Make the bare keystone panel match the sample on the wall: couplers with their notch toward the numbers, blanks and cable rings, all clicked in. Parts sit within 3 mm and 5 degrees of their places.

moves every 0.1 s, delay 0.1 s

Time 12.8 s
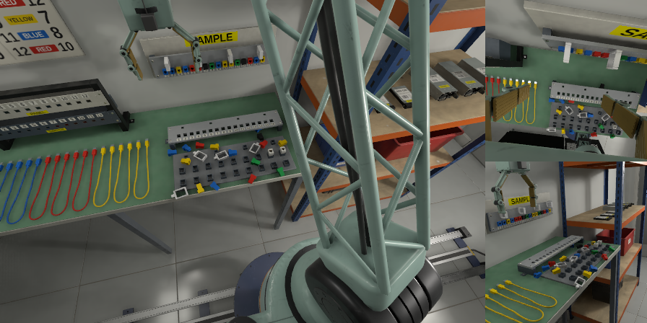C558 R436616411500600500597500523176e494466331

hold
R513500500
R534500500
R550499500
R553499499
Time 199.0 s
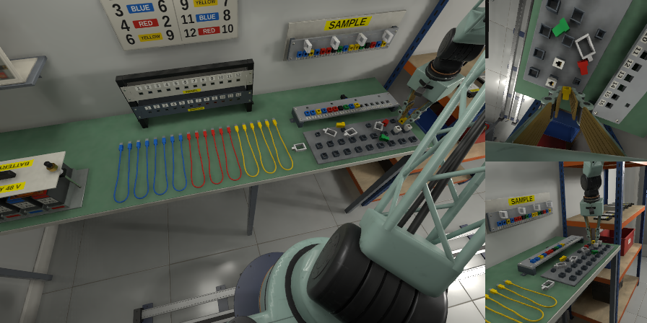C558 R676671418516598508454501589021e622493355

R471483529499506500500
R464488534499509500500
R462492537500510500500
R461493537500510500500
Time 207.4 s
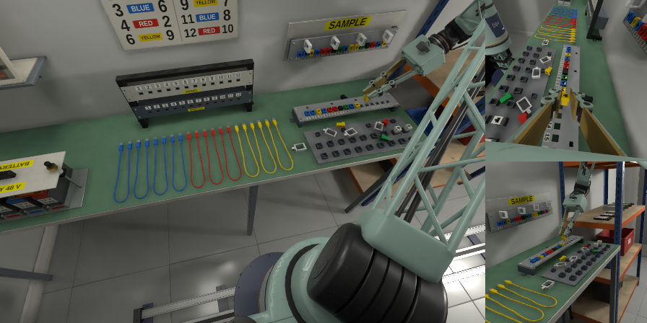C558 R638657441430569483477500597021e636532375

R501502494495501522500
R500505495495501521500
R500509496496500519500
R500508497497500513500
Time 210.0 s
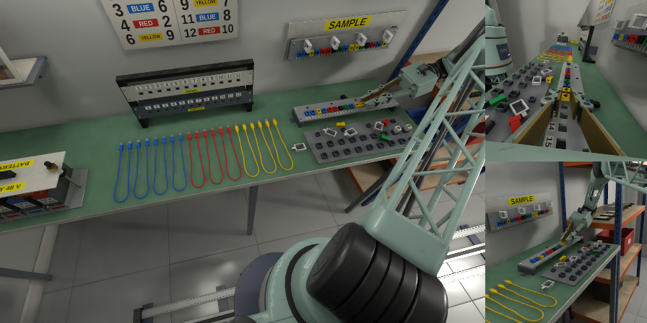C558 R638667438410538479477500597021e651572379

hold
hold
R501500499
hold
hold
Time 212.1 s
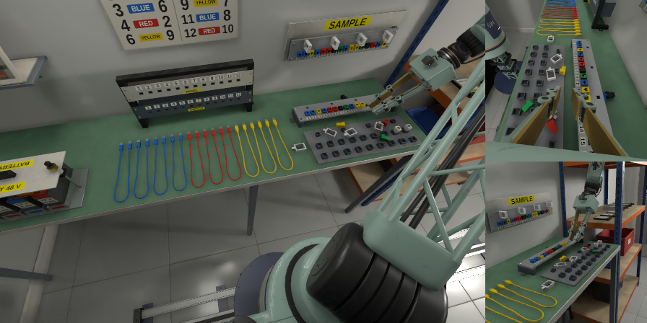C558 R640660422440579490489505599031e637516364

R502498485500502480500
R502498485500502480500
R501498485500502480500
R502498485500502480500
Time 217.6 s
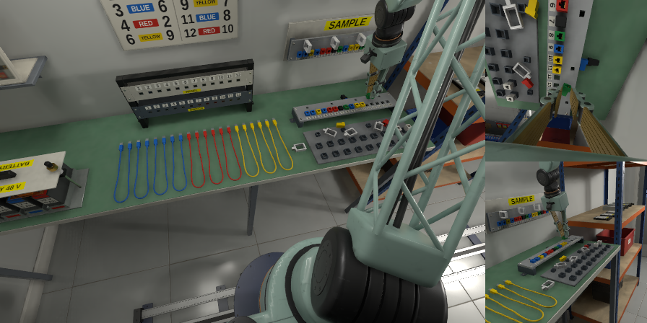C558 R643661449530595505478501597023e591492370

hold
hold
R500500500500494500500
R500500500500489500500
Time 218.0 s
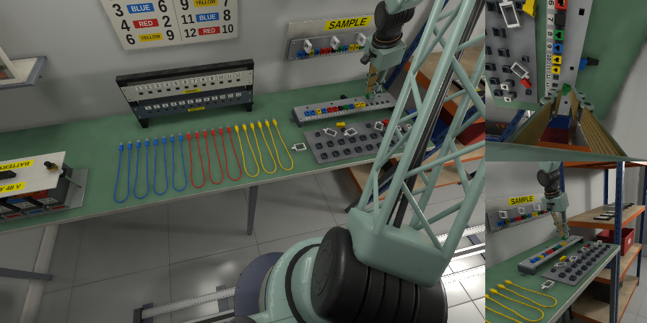C558 R644661449530595507477500597023e592492370

R500501500501487500500
R501501501501487500500
R500500500501487500500
R500501500500488501500
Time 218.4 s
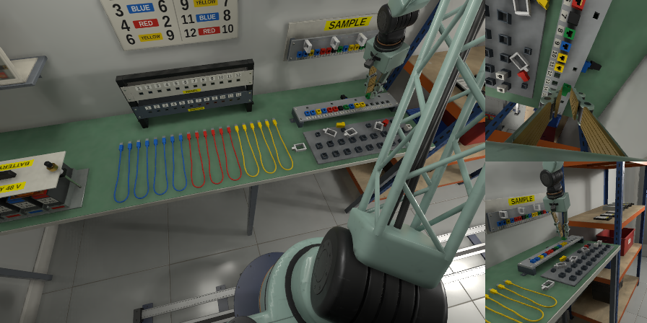C558 R644661449528595513458500591023e593490368

R500503500500492501500
R500506500
R500505500
R500504500
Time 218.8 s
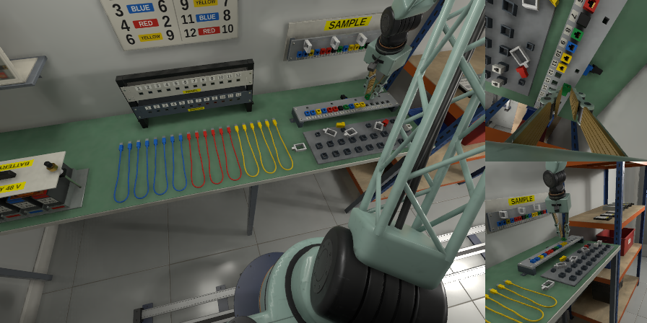C558 R644663449526595516449499586023e594490367

hold
hold
hold
hold
R500500500500500500510
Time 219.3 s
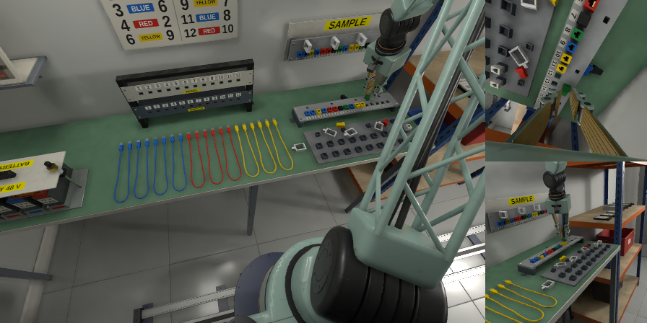C558 R644664449526595516450499586023e594490368

R500500500500500500509
hold
hold
R499495499501501499500
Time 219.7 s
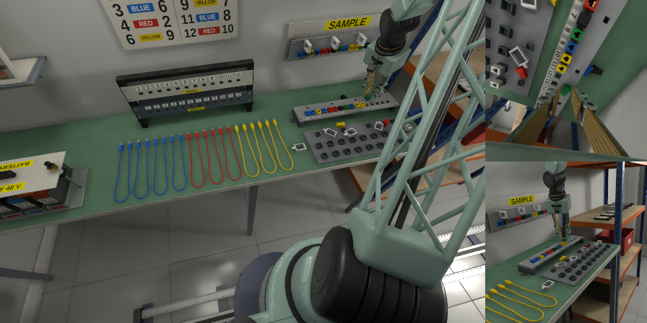C558 R644664449526595516450499586032e594490368

R496488498501504498500
R492483497501508497500
R489485498500512496500
R486487497501514495497
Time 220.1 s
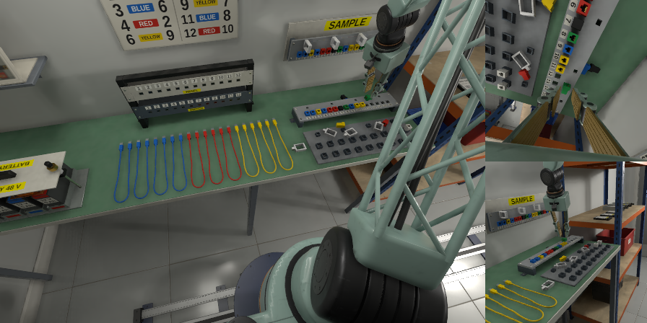C558 R641659448530594515457499590032e591487366

R484490497501514493497
R488497498501512494497
R496508500501509495500
R502512500500505497500
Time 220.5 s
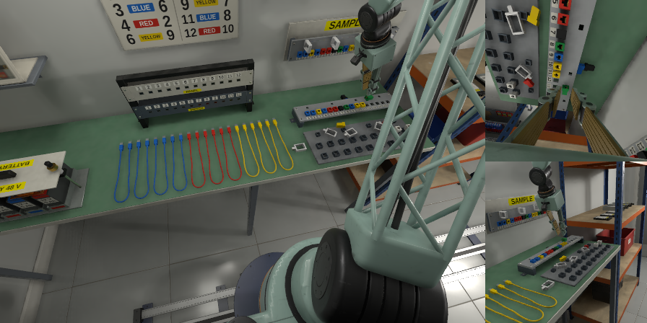C558 R636656447540591511475499597029e583486367

hold
hold
hold
R500501500
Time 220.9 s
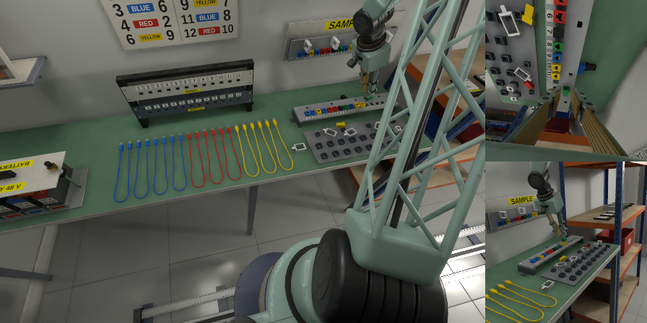C558 R636658447542590510477500597029e582488370

hold
R500501500
R502504500
R504509500500499500500
R506513501
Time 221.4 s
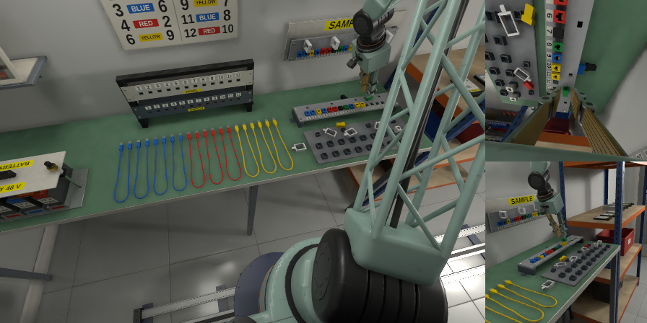C558 R637659447542590510477500597029e582489370

R506514501500499500500
R506512501
R505508501
R503505501
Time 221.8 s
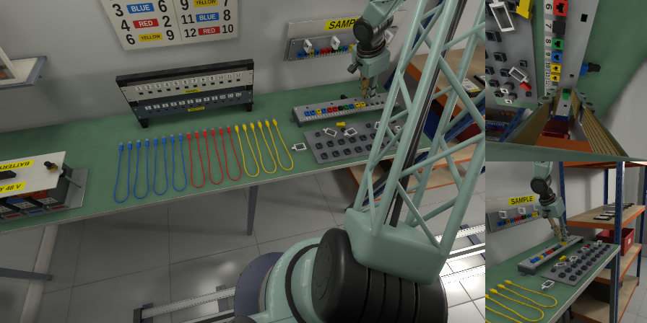C558 R639665447542590510476501597029e584492373

R501503500
hold
hold
hold
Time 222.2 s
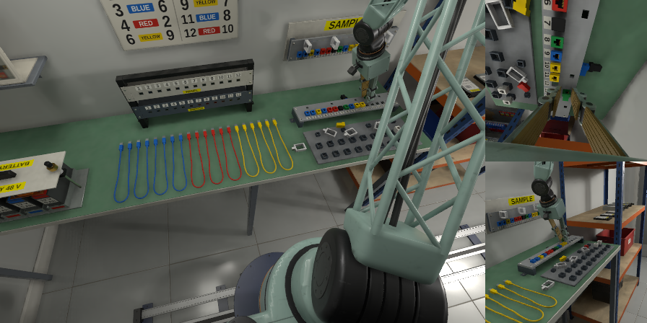C558 R640666448542590510476500597029e585493374

R500500500500500500484
hold
hold
hold
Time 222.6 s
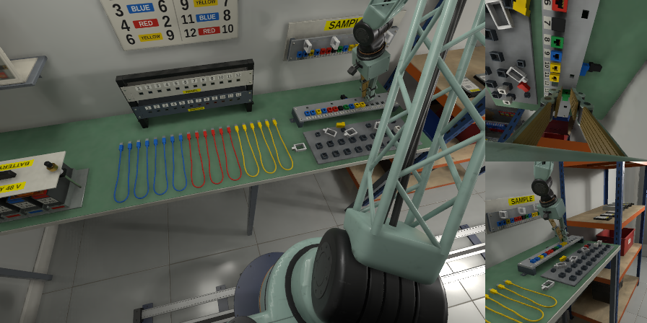C558 R640666448542590510476500597021e585493374

hold
R500494500499500503500
R501489500499500506500
R501489499498500509500
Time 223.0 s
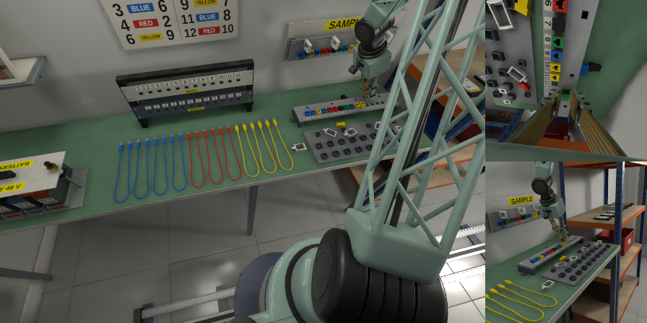C558 R640664447540591509476501597021e585493373

R501493499498500512500
R501495498497500514500
R502495498497500516500
R502497498497500517500
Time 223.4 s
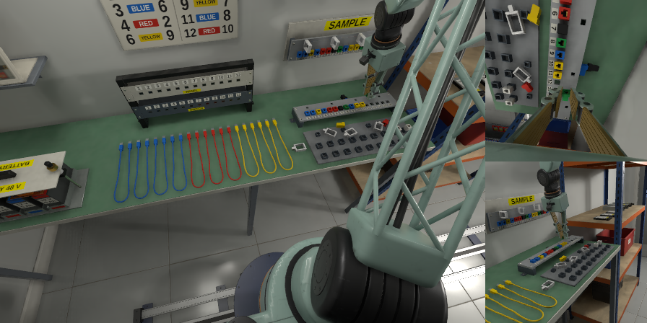C558 R640661447524597505476501597021e591491370

R502497497496501518500
R502497497496501519500
R501498498497500520500
R502499498497500520500
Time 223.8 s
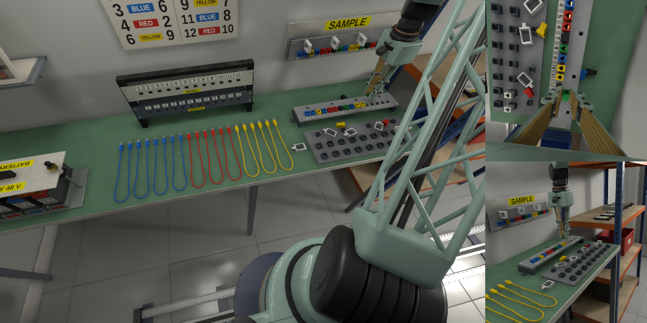C558 R641660445500600499477501597021e602494368

R503498497497500520500
R502499496496500519500
R502499496496501519500
R502499497496501519500
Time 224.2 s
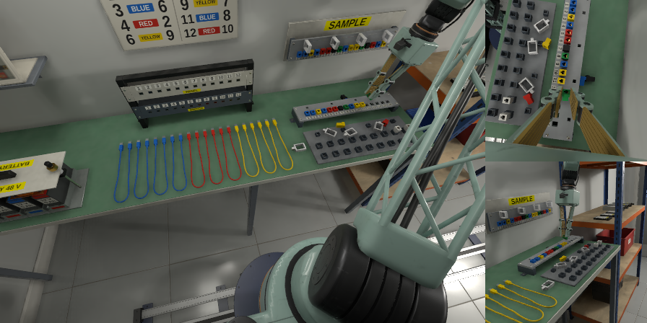C558 R642659444473596493477500597021e615504369

R503499496496500520500
R503500496496500520500
R503501496496501520500
R502500496496501520500
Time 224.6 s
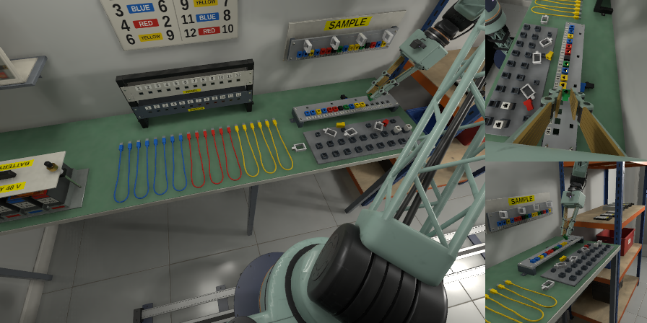C558 R643658443449585488477500597021e629518372

R503501495496501520500
R503502495496501520500
R503504496496501520500
R502505496496500520500
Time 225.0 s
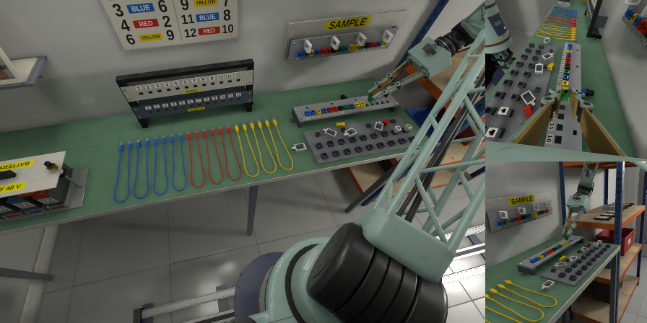C558 R645658441429569484477500597021e641537374

R501509497496500518500
R501510497497501514500
R500506498498501508500
R499502499
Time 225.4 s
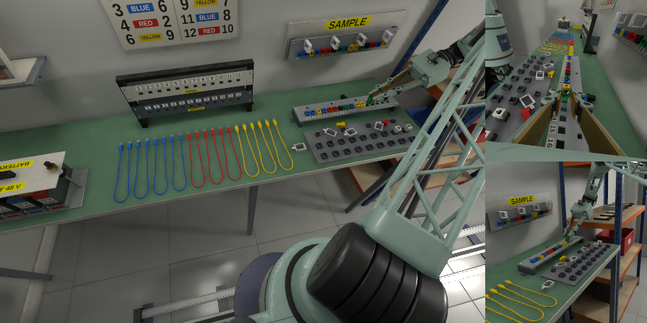C558 R645661440416551481478500597021e649559376

hold
hold
hold
R500502501
R501505501500499500500
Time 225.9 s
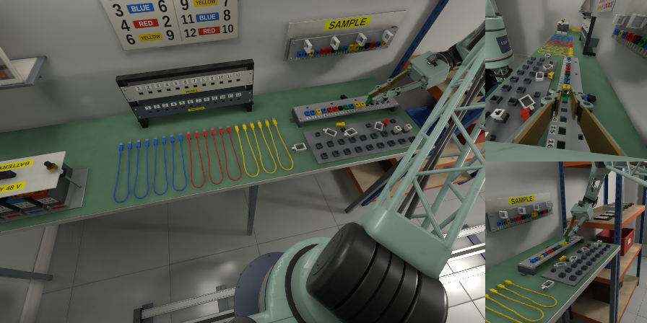C558 R645661440416550481478500598021e650562377

R500506501
R500506500
R500506500
R500507500
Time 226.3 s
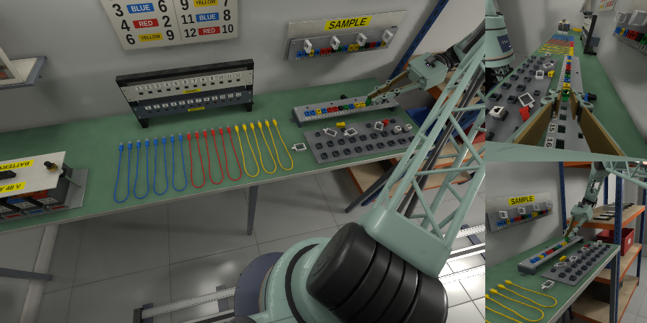C558 R645664440416550480477500597021e650564377

R500507500
R500506500
hold
R500501500
